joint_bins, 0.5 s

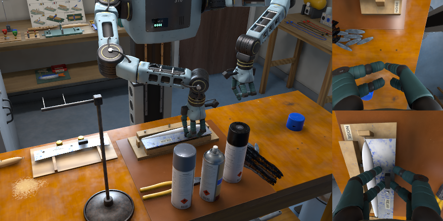R joints 66 18 -85 80 70 -87 63, 468 -39 64, -6 -2 -100, 100 0 -6, 22, tips 19 -19 131, 19 19 131, -19 11 130, -19 -12 130. L joints 108 52 -126 120 -91 66 -115, 401 199 130, 0 0 -100, -100 0 0, 0, tips 1 0 132, 19 -13 106, -19 -13 105, -19 13 106. Torso joints 849. Base. Camera 1375 -523 824, -77 32 -55, 37 93 2

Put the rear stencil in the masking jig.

126 127 127 125 126 131 127 50 128 128 128 128 128 128 128 128 128 128 128 128 128 128 128 128 128 128 128 0 128 128 128 128 128 128 128 128 128 128 128 128 128 128 128 128
